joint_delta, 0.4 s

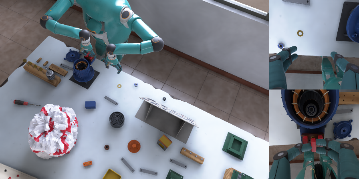R joints 98 24 -70 106 -90 97 9, 329 52 179, -1 -7 -100, 5 -100 7, 8, tips 0 -14 129, 12 11 130, -12 11 130. L joints 81 90 -74 137 -90 76 -21, 320 269 152, 0 -1 -100, 4 -100 1, 91, tips 0 55 145, 12 -54 146, -12 -54 147. Torso joints 468. Base. Camera 1034 816 1529, -41 -20 -89, -50 86 4

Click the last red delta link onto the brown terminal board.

R496497493504489495496492t500505498i500496498m500496498 L500500500500500500500501t500500500i500500500m500500500 B500500500
